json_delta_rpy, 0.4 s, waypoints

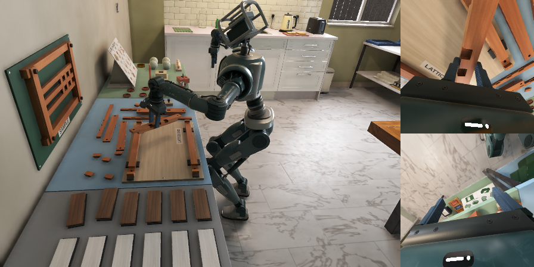R 242 -388 187, 0 0 -100, 0 100 0, 110. L 409 439 96, 12 -4 -99, 81 -57 12, 37. Base. Camera -7 1519 712, 15 -85 -50, -98 -19 5

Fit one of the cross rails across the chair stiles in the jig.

{"left": {"position": {"x": 11.2, "y": -86.2, "z": -0.2}, "rotation": {"roll": 1.0, "pitch": 1.4, "yaw": -25.0}, "grip": 0.22}}
